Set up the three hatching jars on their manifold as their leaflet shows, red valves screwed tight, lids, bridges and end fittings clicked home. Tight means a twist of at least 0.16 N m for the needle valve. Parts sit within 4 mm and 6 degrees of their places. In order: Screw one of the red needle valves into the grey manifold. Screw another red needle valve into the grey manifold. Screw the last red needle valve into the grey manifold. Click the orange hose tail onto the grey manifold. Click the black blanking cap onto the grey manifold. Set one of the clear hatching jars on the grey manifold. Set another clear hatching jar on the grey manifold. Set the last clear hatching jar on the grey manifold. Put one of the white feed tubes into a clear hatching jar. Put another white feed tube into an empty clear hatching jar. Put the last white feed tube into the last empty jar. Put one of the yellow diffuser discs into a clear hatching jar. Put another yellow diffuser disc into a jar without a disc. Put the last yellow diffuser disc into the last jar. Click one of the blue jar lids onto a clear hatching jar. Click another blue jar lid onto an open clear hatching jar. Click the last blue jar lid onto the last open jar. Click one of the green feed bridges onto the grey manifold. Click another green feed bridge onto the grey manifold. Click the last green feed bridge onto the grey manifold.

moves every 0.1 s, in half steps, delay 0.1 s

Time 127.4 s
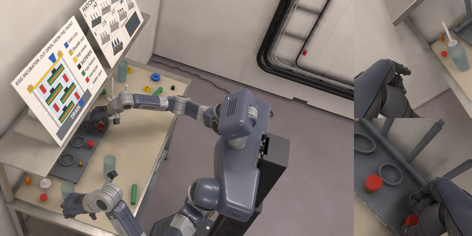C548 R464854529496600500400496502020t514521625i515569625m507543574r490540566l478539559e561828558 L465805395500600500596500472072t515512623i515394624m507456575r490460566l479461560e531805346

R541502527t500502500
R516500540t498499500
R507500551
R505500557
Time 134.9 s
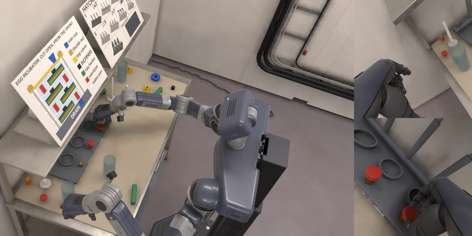C548 R467855533496600499400496500012t511527624i515564625m507544563r490542556l478542551e565829560 L465805394500600500596500472072t515512623i515394624m507456575r490460566l479461560e531805346

R503498503500532500500
R503498503500532500500
R503498503500532500500t513536485
R503498503500532500500
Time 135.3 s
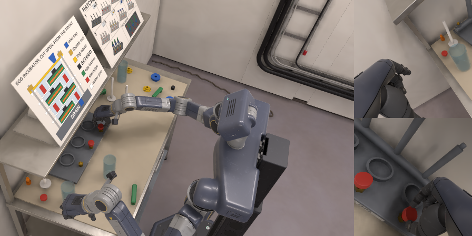C548 R467855533496600501403495523012t508528624i515564625m507545563r490543556l478542551e564829558 L465805394500600500596500472072t515512623i515394624m507456575r490460566l479461560e531805346

R503498503502524501500
R503498503502512501500t515536485
hold
Rt517536484i506468485
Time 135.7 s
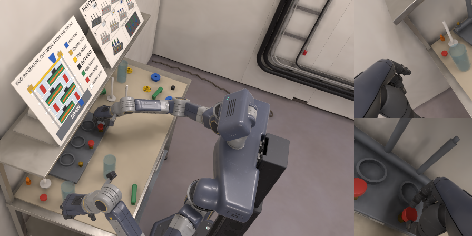C548 R467855533495600502407495536012t508528624i516564625m507545563r490543556l478542551e561830556 L465805394500600500596500472072t515512623i515394624m507456575r490460566l479461560e531805346

hold
Rt509519495i502483494
Rt499500500i500499500
Rt499499500i500501500
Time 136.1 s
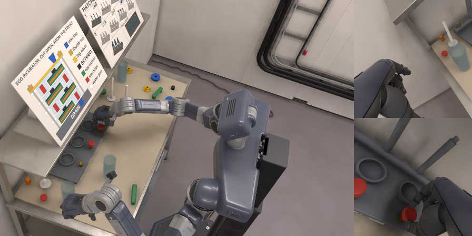C548 R467855533495600502407495536012t509527624i516564625m507545563r490543556l478542551e561830556 L465805394500600500596500472072t515512623i515394624m507456575r490460566l479461560e531805346

Rt499498500i500503500
R504498501498492499500t500497500i500503500
R504500501500478500500t502495500i500505500m500499503r500499502l500499501e511494512
R502500501500466500500t504497500m500499507r500496503l501498505
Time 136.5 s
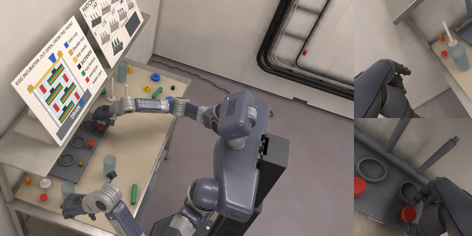C548 R467854534496600501406495532018t508524624i516568625m507545563r490543556l478542551e562829557 L465805395500600500596500472072t515512623i515394624m507456575r490460566l479461560e531805346

R502500501500462500500t505499500i500502500m500498507r500499505l500499503
R502498501500462500500t504501500m499499507r500499503l501498506
R502498501499464502500r500501505
R502498501497464501500i499500500m500501503r500499505
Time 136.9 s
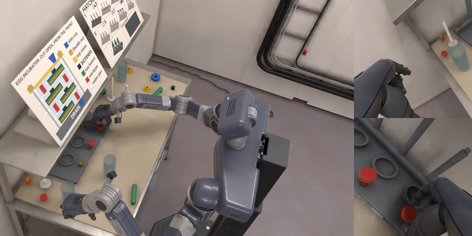C548 R467855534496600501400496505020t514522624i516571625m506543572r490541561l478540556e565829559 L465805395500600500596500472072t515512623i515394624m507456575r490460566l479461560e531805346

R504500501498464499500t501501500r500499505l500500502
R504498501500462500500r500500502
R502498501500462500500m500500501r500500501
R502498501500472500500e496488505
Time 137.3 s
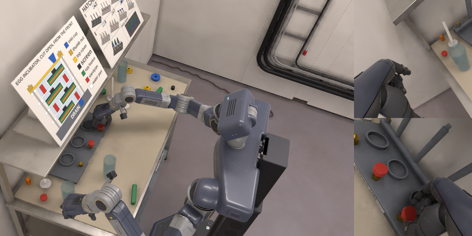C548 R467855534496600499403496477020t515523624i515571625m507544574r490540566l478539559e566828561 L465805395500600500596500472072t515512623i515394624m507456575r490460566l479461560e531805346

hold
R502498501499496502500
hold
hold
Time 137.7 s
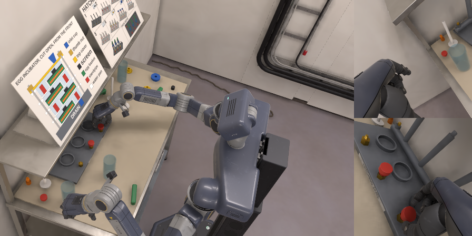C548 R467855534495600498405495468019t515523624i515571625m507543574r490540566l478539559e566826562 L465805395500600500596500472072t515512623i515394624m507456575r490460566l479461560e531805346

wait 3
R504500501
R504502501501500498500
hold
hold
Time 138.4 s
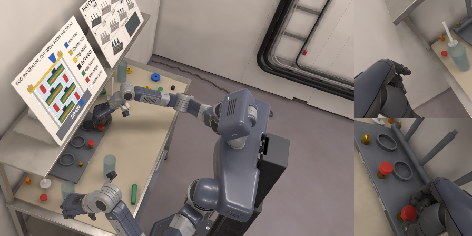C548 R467855534496600499405496468019t515523624i515571625m507543574r490540566l478539559e566827561 L465805395500600500596500472072t515512623i515394624m507456575r490460566l479461560e531805346

hold
Rt500504500i500494500
hold
Rt500504500i500494500
Rt501500500i500498499
Rt501513497i502486496m500500499r500500499l500500499
Rt503526491i505473490m500500497r500500497l501500497
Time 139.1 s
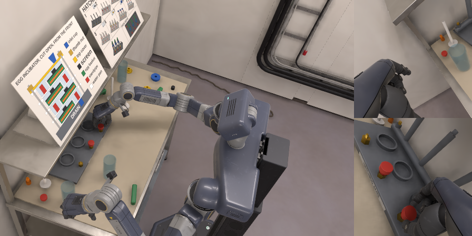C548 R467855534496600499405496468015t515525624i515567625m507544574r490540566l478539559e565826561 L465805395500600500596500472072t515512623i515394624m507456575r490460566l479461560e531805346

Rt504535485i507466484
R504498499t504534486m500500497r500500497
Ri505466484m500500497r500500497l501501498
Rm500500497l501500498
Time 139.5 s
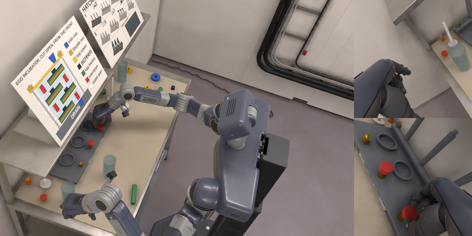C548 R467855534496600499405496468011t514528624i515565625m507544571r490540562l479539556e566827561 L465805395500600500596500472072t515512623i515394624m507456575r490460566l479461560e531805346

Rm500500497r500500497l500500498
Rm500500497r500500497l500500498
hold
Rm500500497r500501498l500501498
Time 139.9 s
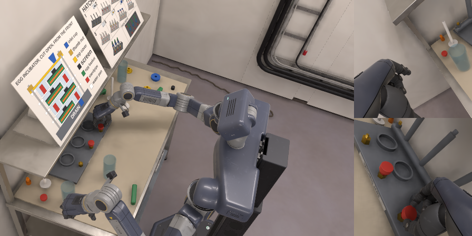C548 R467855534496600499405496468011t514528624i515565625m507544567r491540559l479540554e566827561 L465805395500600500596500472072t515512623i515394624m507456575r490460566l479461560e531805346

R502498501499508502500
R502498501499520502500
R502498501500528500500t505534486m500501498r499501499l500501499
R502498501500530500500
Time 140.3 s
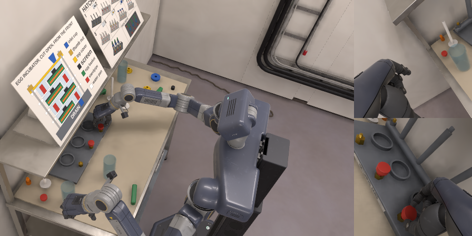C548 R467855534496600499403496477011t513528624i515565625m507544564r491541557l479541552e566827561 L465805395500600500596500472072t515512623i515394624m507456575r490460566l479461560e531805346

R502498501500530500500
R504498501500530500500t509534486r500501499
R504498501502530501500
R503498503502530501500t513534486r500501499
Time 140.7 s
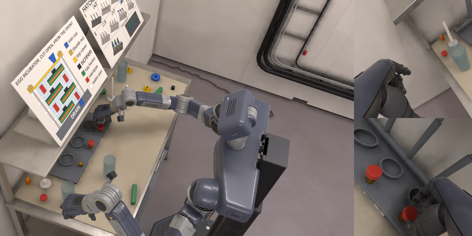C548 R467855533496600500400496499011t508528623i516565625m507545563r490542556l478541551e566828560 L465805394500600500596500472072t515512623i515394624m507456575r490460566l479461560e531805346

R503498503500530500500e491496497
R503498503500530500500
R503498503500530500500t517534486
R505498504500530500500
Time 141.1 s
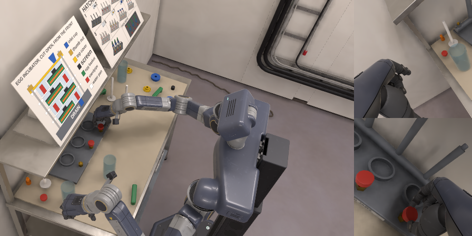C548 R467855533495600501402495520011t506528623i517564625m507545563r490542556l478541551e564829559 L465805394500600500596500472072t515512623i515394624m507456575r490460566l479461560e531805346

R505498504500524500500t519534485i505468485r500501500
R505498504500514500500
Rt521534485
hold
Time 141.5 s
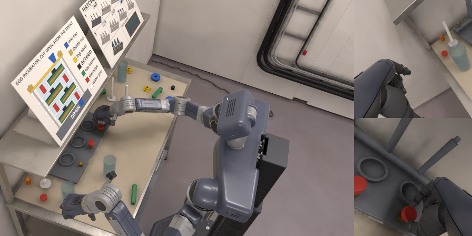C548 R467855534495600501406495533010t508529623i515564625m507545563r490543556l478541551e562829558 L465805394500600500596500472072t515512623i515394624m507456575r490460566l479461560e531805346

R502498494500500500500i506470486
R501498496
hold
hold
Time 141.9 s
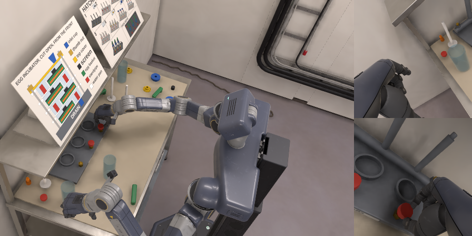C548 R468855536496600502406495534008t517530623i515562624m507545563r490543556l478541551e563829558 L465805395500600500596500472072t515512623i515394624m507456575r490460566l479461560e531805346

Rt509532486i506472487
Rt506520493i503482493 L497506503t500494502i500506502
R495496483t501504499i500497499 L485518512500504500500t500488501i500511501
R496496482t500499500i500501500 L470534523500508500500i500512501
Rt501498500i500502500 L457548538501510503500t500489500i500511500
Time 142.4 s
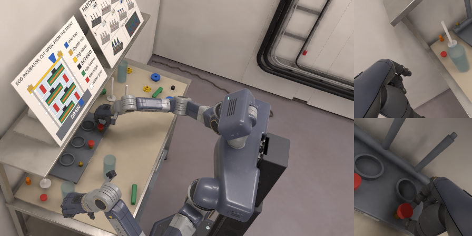C548 R468855536496600502406495534010t515529623i515563624m507545563r490543556l478541551e563829558 L464806396500600500596500471064t515507625i515401626m507456575r490460566l479461560e530806346

R502492488t502498500i500503500 L448560550501512503500t500489500i500512500
R513478500t503495500i501505500m500500502r500499501l500499501 L444566555501512503500t500487500i500512500
R527462514t501492500i500508500m500499506r500500503l500499504 L443568558501514503500t500488500i500511500e469524538
R541448521t500494500i500508500r500498506l500499503 L443566558501514503500t500491500i500505500e472520537
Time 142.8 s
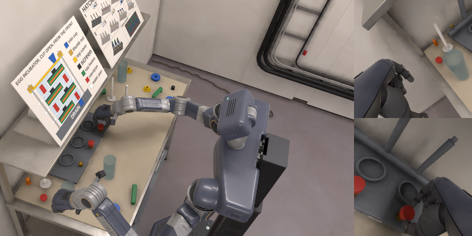C548 R468853534495600502406495534016t516525624i515568625m507545563r490543556l478541551e563829558 L452819406500600501593501463041t515492625i516416626m507456575r490460566l479461560e525812353

R553438525i500504500m499500506r500499503l501499506 L443566558501514503500t500497500i500504500
R563432525t499500500m499500506r500497504 L441568560501514503500t500498500
R568430522t499500501r500498503l501499504 L441570560501514504500i500503500
R572430517r500499503l500500502e528476529 L441568560501514504500t501487498i501515498m500500498r500500498l500500498
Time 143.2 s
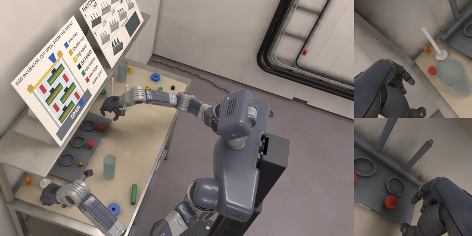C548 R478840540495600502406495534025t516519624i515575625m506544571r490541561l479539557e568826563 L439834419499600501588501453030t515484625i516423625m507456575r490460566l479461560e518816362

R575430516m500500501r500500502l500500501 L444566556501512503500t500497500i500503500m500500499r500500499l501500500
R578432515r500500502 L447560553501512503500t499501500i499497500r500501500
R578432515m500500501r500500502 L456552546501510504500t499506501m500500501r500500501l500500501
R576432514r500501501e528460529 L469538534501508504500
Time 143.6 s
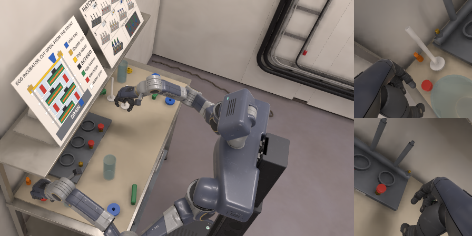C548 R494826543495600502406494534025t515519625i515575625m506544574r490540565l479539559e575822569 L426849431499600502583502444022t515479624i516428625m507456573r490460565l479461559e511819375

R574434512e540438538 L480524520
R569440510e550428539 L490508509501502503500
R557450507e552432533
R542464507e545444522
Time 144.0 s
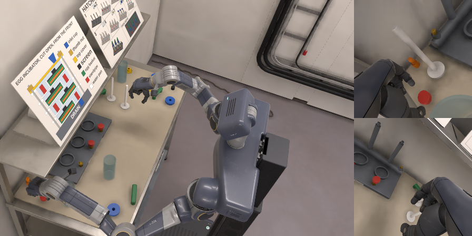C548 R509812546495600502406494534025t515519625i515575625m506543574r490540566l479539559e583811577 L421855436497600502581503441028t515483625i515424625m507456574r490460566l478461560e509819381

R527476503e531460513
R513488500e513478505
L503500499
hold
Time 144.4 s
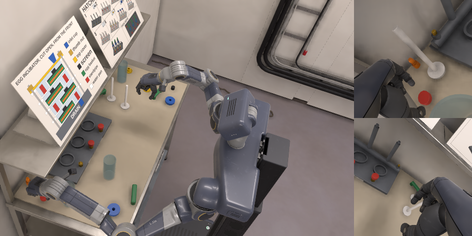C548 R516806547495600502406495534025t515519625i515575625m506543574r490540566l479539559e591802580 L421855436497600502580504441028t515483625i515424625m507456574r490460566l478461560e509819381

hold
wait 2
L504496499
hold
hold
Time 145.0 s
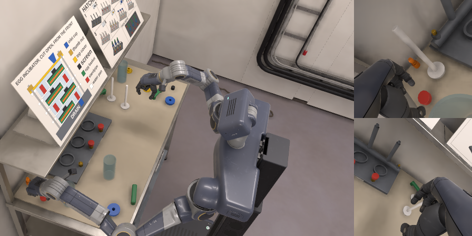C548 R515806547495600501406495534025t515519625i515575625m506543574r490540566l479539559e591802580 L421855436497600502580504441028t515483625i515424625m507456574r490460566l478461560e509820381

L499518502
L499538504
L499542502
L500534500500500500500e501506504
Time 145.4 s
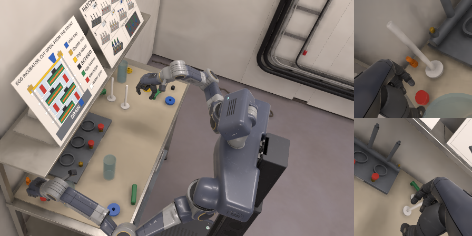C548 R515806547495600501406495534025t515519625i515575625m506543574r490540566l479539559e591802580 L421859437497600502581504441028t515483625i515424625m507456574r490460566l478461560e509821382

L503518499e499502502
L503504499500500500500
L503498499
hold
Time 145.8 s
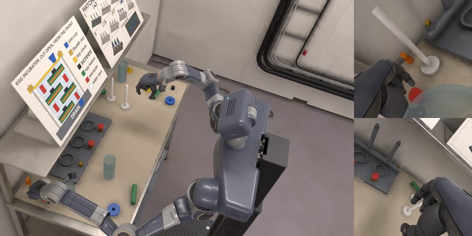C548 R515806547495600501406495534025t515519625i515575625m506543574r490540566l479539559e591802580 L421864437497600502580503441028t515483625i515424625m507456574r490460566l478461560e510823382

Lt500494500i500504500
Lt500493500i500505500
Lt500493500i500505500
Lt500494500i500505500
Lt500495500i500505500
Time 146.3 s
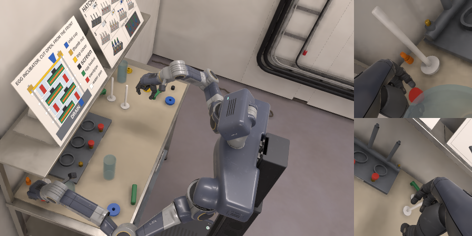C548 R515806547495600501406495534025t515519625i515575625m506543574r490540566l479539559e591802580 L420864437497600502580503441019t515477625i515428625m507456574r490460566l478461560e510822382

Lt500495500i500505500
Lt500499500i500501500
Lt501492498i501507498m500500499r500500499l500500499
Lt501485495i502514496m500500497r500500497l501500497
